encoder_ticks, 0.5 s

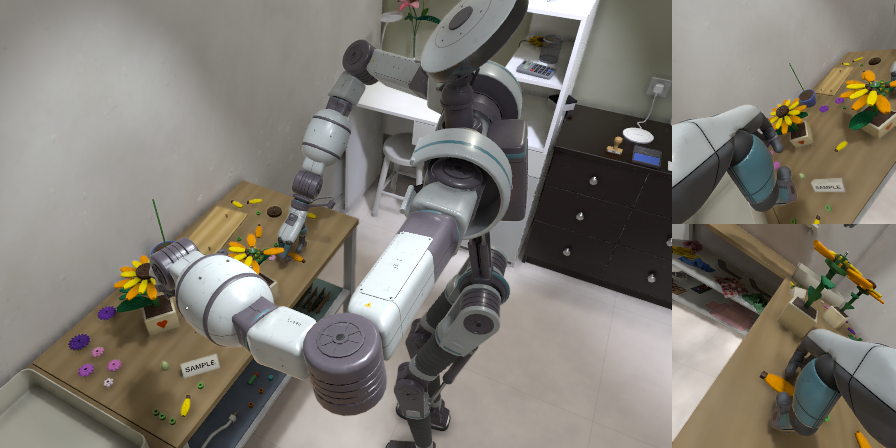R joints 98 39 -135 105 -125 7 -163, 528 -80 6, 0 3 -100, 29 96 3, 18, tips 24 31 134, 25 84 135, 9 54 93. L joints 107 84 -104 111 88 -44 -3, 602 440 303, 0 0 -100, -87 49 0, 14, tips 24 -34 133, 26 -82 135, 9 -54 93. Torso joints 545. Base. Camera -27 1146 1271, 24 -73 -64, -95 -31 0
3162,2492,510,3247,630,2132,189,18,24,31,134,25,84,135,9,54,93,3268,3004,860,3316,3053,1546,2019,14,24,-34,133,26,-82,135,9,-54,93,545,0,0,2048

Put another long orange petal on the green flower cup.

3153,2485,507,3234,622,2124,193,18,24,31,134,25,84,136,8,54,93,3269,3004,860,3315,3054,1546,2018,14,24,-34,133,26,-82,135,9,-54,93,545,0,0,2048
